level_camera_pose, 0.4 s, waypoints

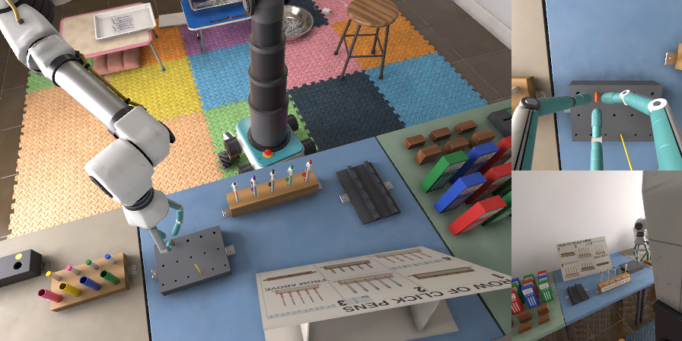R -235 708 271, 0 100 0, 97 0 -22, 16, tips 0 -14 199, 12 8 200, -12 7 199. Camera 1556, -4 84 54, 100 4 0
R441677318500600500597500478016t500500500i500500500m500500500

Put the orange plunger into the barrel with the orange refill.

R441682318500600500597500478016
